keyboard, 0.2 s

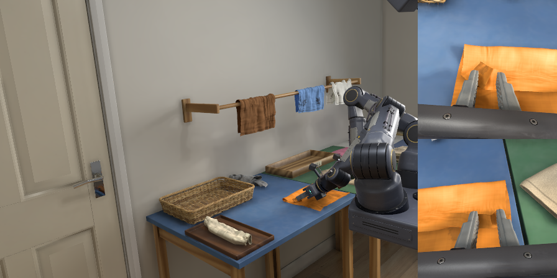R 488 607 1626, -53 57 63, 76 0 65, 24. L 358 606 1516, -53 57 63, 76 0 64, 24. Base. Camera 631, -2 20 98, 100 9 0

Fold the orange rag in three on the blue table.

R> x1 L> x1
